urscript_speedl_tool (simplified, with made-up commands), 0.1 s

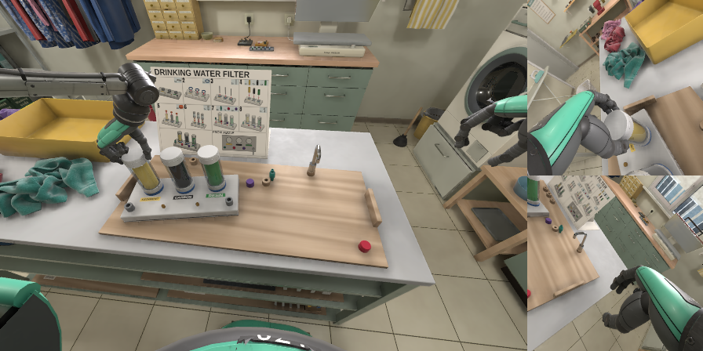R 428 262 309, -1 100 2, -39 -2 92, 44, tips 15 17 124, 24 76 125, 7 76 126, -10 40 66, -21 39 60. L -353 364 407, 0 100 1, 99 0 12, 53, tips 16 -13 125, 24 -80 126, 6 -80 125, -10 -41 57, -22 -41 52. Base. Head 7 45. Camera 1393, 0 73 68, 100 0 0

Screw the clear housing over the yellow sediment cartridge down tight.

right: speedl(in_tool([0.000, 0.000, 0.000, 0.00, 0.00, 0.00]), a=5)
right: rq_move(136)
right: set_thumb([0.000, 0.000, 0.000])
right: set_index([0.000, 0.000, 0.000])
right: set_middle([0.000, 0.000, 0.000])
right: set_ring([0.000, 0.000, 0.000])
right: set_little([0.000, 0.000, 0.000])
left: speedl(in_tool([0.000, 0.000, 0.000, 0.00, 0.00, 0.00]), a=5)
left: rq_move(107)
left: set_thumb([-0.002, 0.021, 0.002])
left: set_index([0.001, -0.011, 0.001])
left: set_middle([-0.001, -0.011, 0.002])
left: set_ring([0.000, 0.000, 0.000])
left: set_little([0.000, 0.000, 0.000])
set_base([0.000, 0.000, 0.00])
set_head([0.00, 0.00])
